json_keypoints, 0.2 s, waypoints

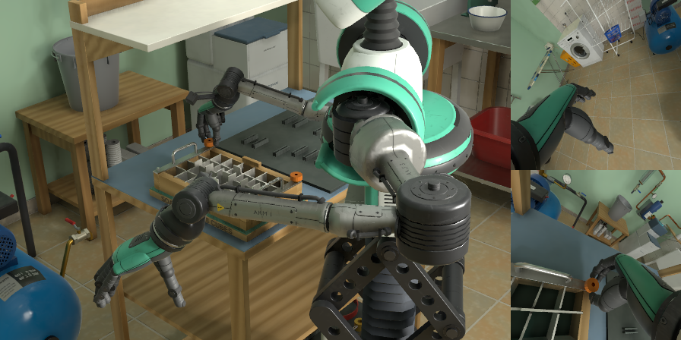R 489 -475 893, 0 2 -100, 67 -74 -1, 25, tips 9 27 123, 25 68 125, 7 67 125, -10 42 56, -22 41 51. L 335 448 1070, 0 0 -100, -100 0 0, 96, tips 15 12 123, 21 -106 124, 4 -106 125, -13 -107 122, -28 -104 102. Base. Camera -83 1411 1833, 21 -86 -47, -98 -22 -3
{"right": {"points": [489.5, -476.7, 1013.4, 474.0, -457.8, 893.7, 504.6, -491.4, 893.1], "thumb": [9.1, 27.1, 123.2], "index": [24.6, 67.9, 125.1], "middle": [6.7, 67.2, 125.1], "ring": [-9.6, 42.1, 55.8], "little": [-22.4, 41.1, 51.0]}, "left": {"points": [334.5, 448.0, 1190.0, 277.0, 448.0, 1069.7, 393.0, 448.0, 1070.2], "thumb": [15.1, 12.0, 123.1], "index": [21.1, -105.7, 124.2], "middle": [4.0, -106.2, 125.3], "ring": [-12.5, -106.9, 121.5], "little": [-28.1, -104.4, 102.2]}, "base": [0.0, 0.0, 0.000]}

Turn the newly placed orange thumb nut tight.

{"right": {"points": [490.4, -475.9, 1013.0, 473.1, -455.5, 893.4, 506.7, -492.5, 892.6], "thumb": [9.9, 25.1, 123.2], "index": [24.5, 69.1, 125.1], "middle": [6.7, 69.7, 125.1], "ring": [-9.9, 42.7, 55.8], "little": [-22.1, 41.0, 51.0]}, "left": {"points": [335.7, 449.3, 1189.0, 278.1, 449.2, 1068.8, 394.1, 449.2, 1069.2]}, "base": [0.1, 0.2, 0.000]}
